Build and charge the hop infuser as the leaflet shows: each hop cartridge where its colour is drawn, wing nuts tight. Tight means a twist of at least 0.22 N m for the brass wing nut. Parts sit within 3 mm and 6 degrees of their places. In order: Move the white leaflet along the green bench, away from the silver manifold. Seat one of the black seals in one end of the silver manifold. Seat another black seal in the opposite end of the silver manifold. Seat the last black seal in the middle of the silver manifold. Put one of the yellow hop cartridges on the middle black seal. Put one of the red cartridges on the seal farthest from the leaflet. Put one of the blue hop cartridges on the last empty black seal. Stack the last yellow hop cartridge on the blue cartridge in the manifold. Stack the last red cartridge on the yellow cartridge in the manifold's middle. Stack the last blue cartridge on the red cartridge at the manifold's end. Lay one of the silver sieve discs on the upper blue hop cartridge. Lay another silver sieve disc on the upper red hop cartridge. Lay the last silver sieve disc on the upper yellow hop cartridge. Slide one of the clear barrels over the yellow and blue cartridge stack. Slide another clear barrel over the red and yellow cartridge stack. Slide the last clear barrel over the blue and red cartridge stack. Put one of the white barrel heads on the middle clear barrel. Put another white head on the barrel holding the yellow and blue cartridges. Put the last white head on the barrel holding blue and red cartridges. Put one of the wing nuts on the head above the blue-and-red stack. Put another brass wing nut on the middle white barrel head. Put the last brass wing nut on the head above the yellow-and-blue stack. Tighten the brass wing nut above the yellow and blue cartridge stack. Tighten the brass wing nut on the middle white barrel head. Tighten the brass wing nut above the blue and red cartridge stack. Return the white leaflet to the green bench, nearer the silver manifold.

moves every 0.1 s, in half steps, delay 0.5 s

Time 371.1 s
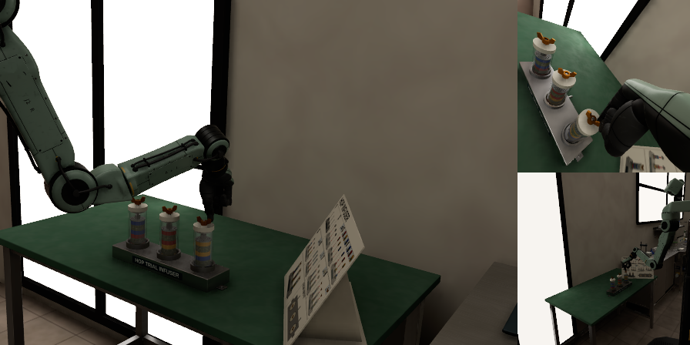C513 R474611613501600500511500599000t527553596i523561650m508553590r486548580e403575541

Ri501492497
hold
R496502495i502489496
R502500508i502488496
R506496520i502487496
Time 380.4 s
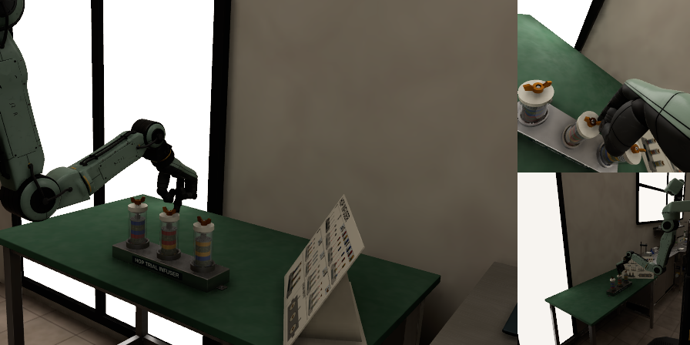C513 R447611630500600501559499580000t527553596i522565651m508553590r486548580e382580538

Ri502490496
R497502493i502488496
R499502502i502487495
R502500515i502485495
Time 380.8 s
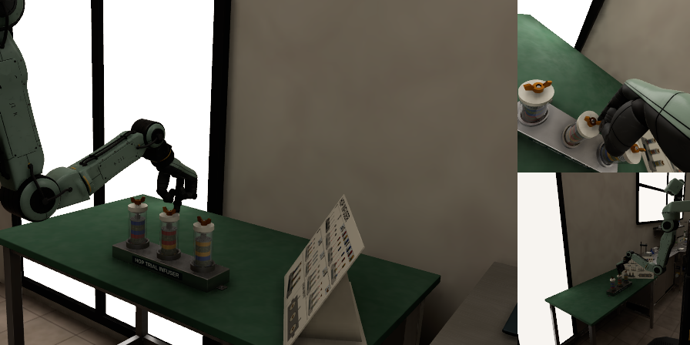C513 R447611630500600501559499580000t527553596i522565651m508553590r486548580e382580538

R502492523i503485495
R500480514i503486494
R500472504i502490495
R499460502i498501500
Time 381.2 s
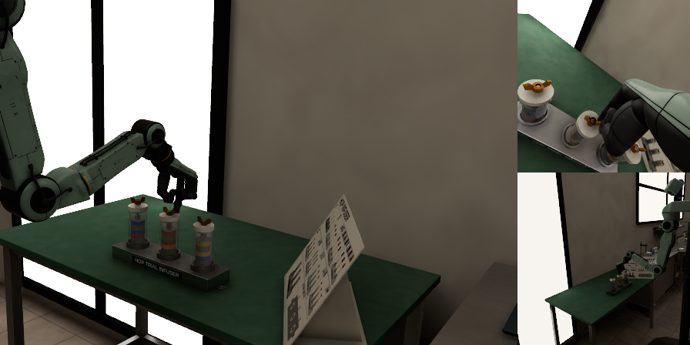C513 R447611630500600501559499580000t527553596i522563650m508553590r486548580e382581538

R487458509i498506503
R465470521i499508504
R442484534i499507503
R426490545
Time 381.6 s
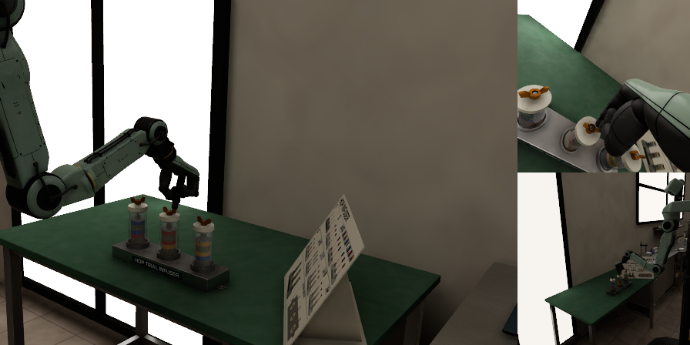C513 R448609633500600500559500580000t527552597i527548645m508553590r486548580e384580542

R415496550
R413502551
R417506549
R426510545
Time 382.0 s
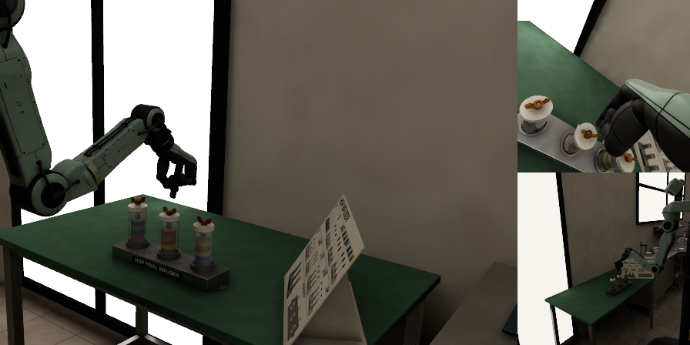C513 R444602635500600501559500580000t527552597i524554648m508553590r486548580e385579544

R441514536
R464516522
R482514510
R493506503
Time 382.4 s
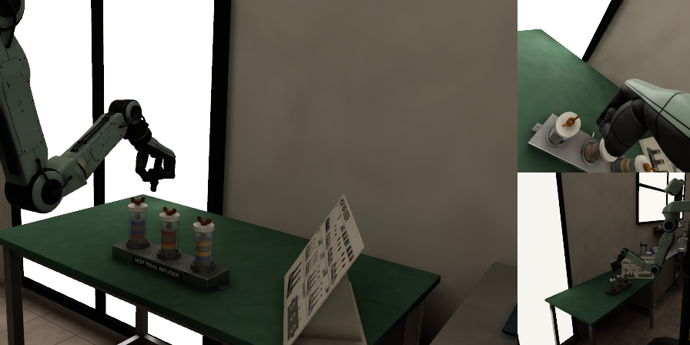C513 R426601646500600500560500580000t527553597i524557649m508553590r486548580e380579547

hold
hold
R503512502
R508522503
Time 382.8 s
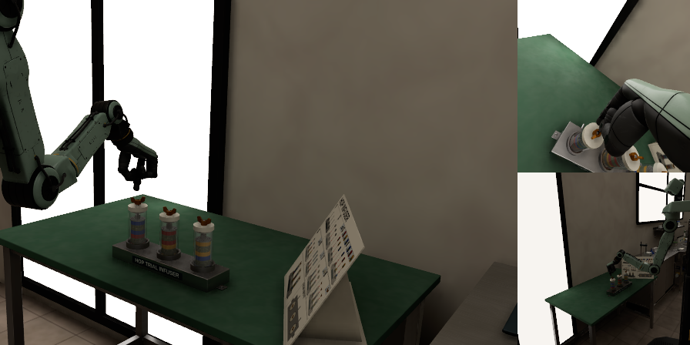C513 R414604654500600500560500580000t527553596i524557649m508553590r486548580e377578550

R515526503
R521524504
R527514498
R528506490
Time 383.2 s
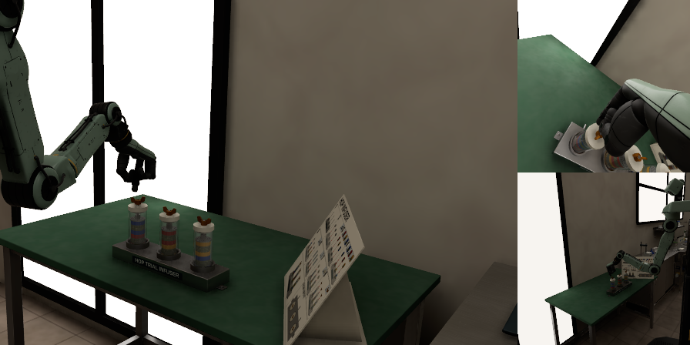C513 R413604654500600500559500580000t527553596i524557649m508553590r486548580e377578550

R526502474
R519500460
R501500453i499500500
R480500457
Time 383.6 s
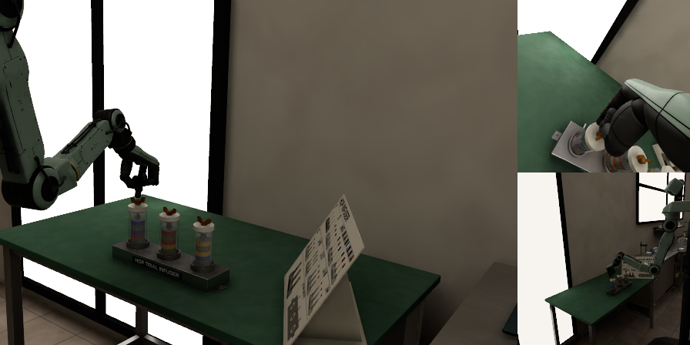C513 R416610655500600500559500580000t527553596i524557649m508553590r486548580e378578550

R461500475
R452500498i500497499
R457502522i500496499
R470500543i501495499
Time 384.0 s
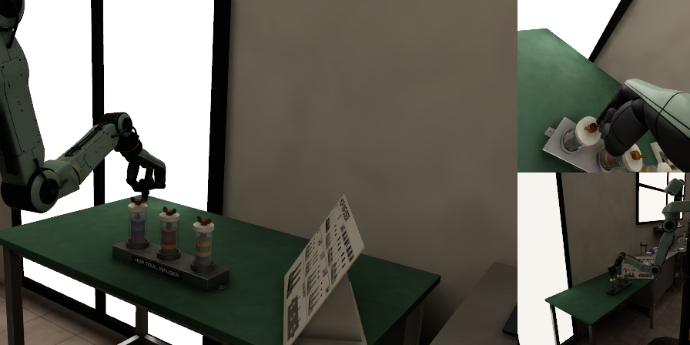C513 R421610649500600501559500580000t527553596i524559649m508553590r486548580e378580544

R496500550i500498499
R523500546
R540500526
R548500502i499504502
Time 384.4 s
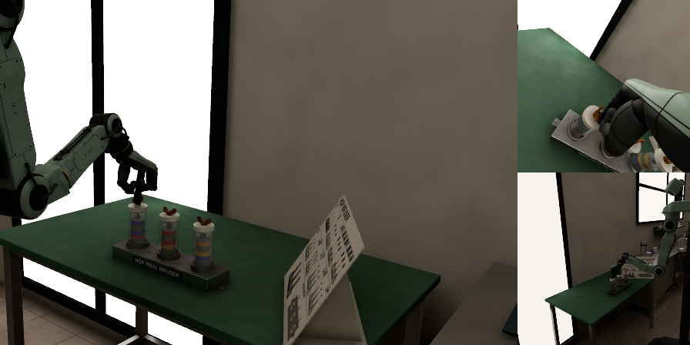C513 R413611645500600500560500580000t527553596i523559650m508553590r486548580e375581541

R541500477i499505502
R527500458i499504502
R502500452
R479500455
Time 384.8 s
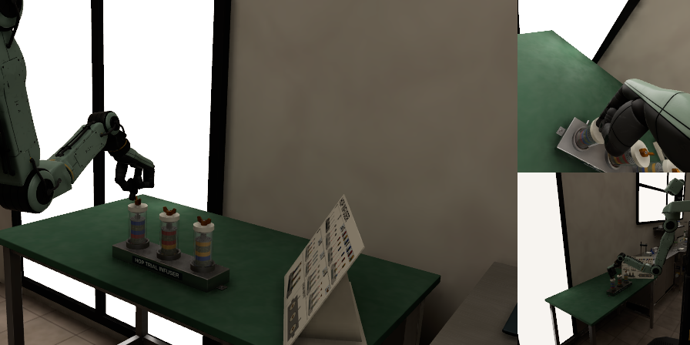C513 R413611654500600500559500580000t527553596i524552647m508553590r486548580e377579548

R460502474
R452502498
R457502522i500498499
R472500544
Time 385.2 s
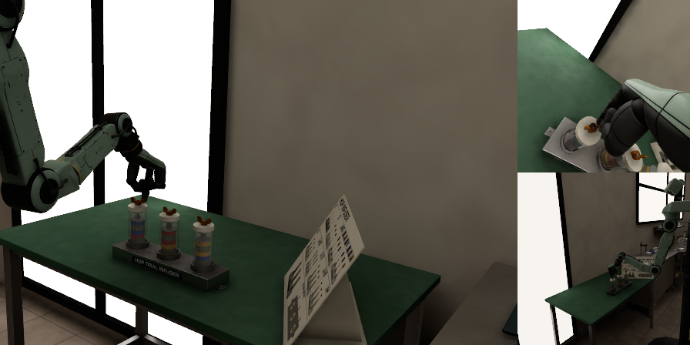C513 R421611650500600500559500580000t527553596i523558649m508553590r486548580e378579546

R498500551
R521500545
R540500526
R548498502
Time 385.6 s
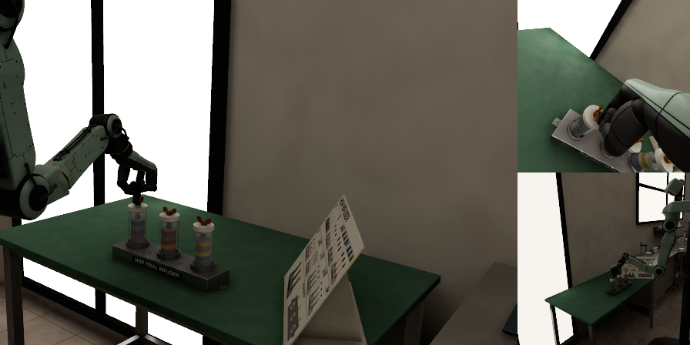C513 R414611644500600500560500580000t527553596i523558649m508553590r486548580e375581539

R541498477i499503501
R527500458
R502502452i499503501
R479500455
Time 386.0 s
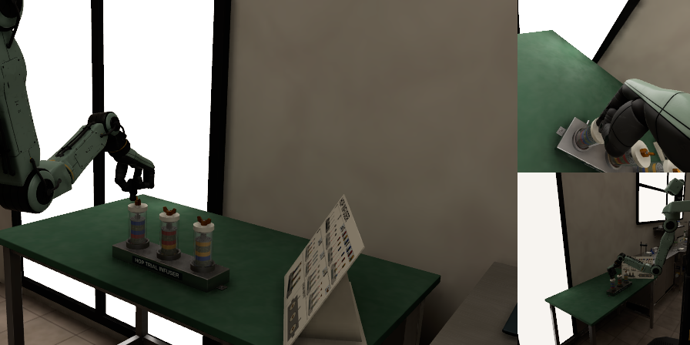C513 R414611654500600500559500581000t527552597i524555648m508553590r486548580e378579549

R460500474
R452502498
R457502522i500497499
R470500543i500497499
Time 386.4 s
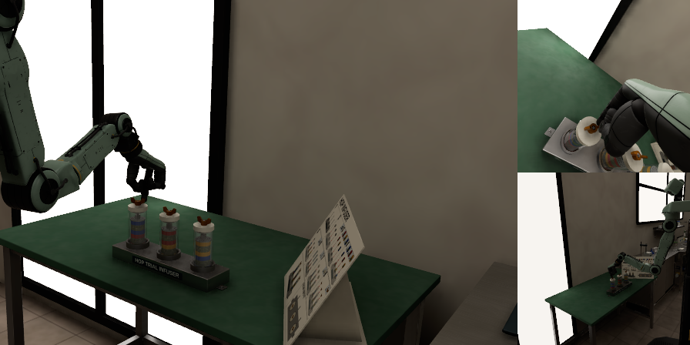C513 R421611650500600500559500580000t527552597i523557649m508553590r486548580e378579546

R496500550i500499500
R522502547
R540500526
R548500502
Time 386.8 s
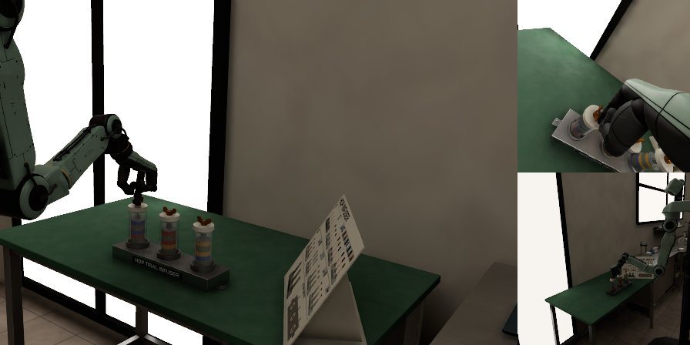C513 R413611645500600500560500580000t527553596i523560650m508553590r486548580e375581540

R543500478
R527498458
R502500452
R479500455
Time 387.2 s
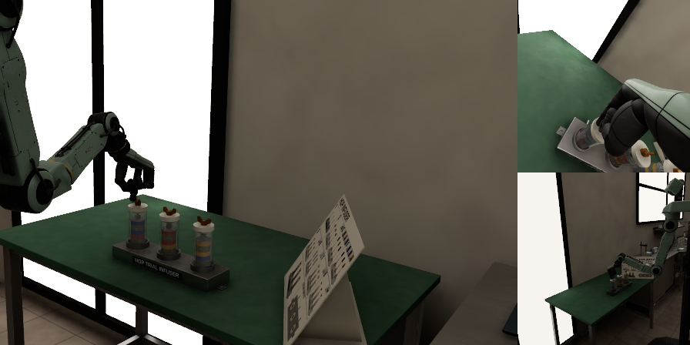C513 R413611654500600500559500580000t527553596i524554648m508553590r486548580e377579547

R460500474i500499500
R450502496
R457502522
R472500544i500497499
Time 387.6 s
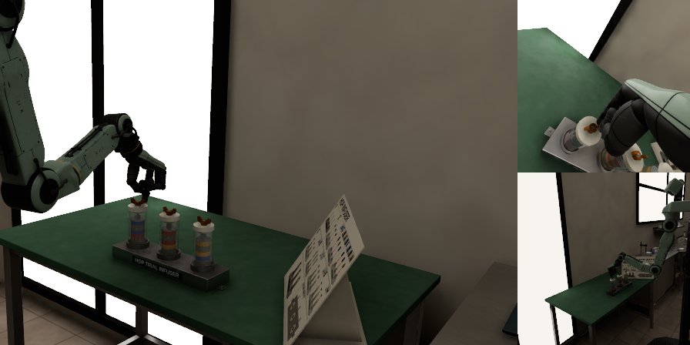C513 R421611650500600500559500580000t527553596i523558649m508553590r486548580e378579546

R498500551i500499500
R520500546
R538500527
R544500505
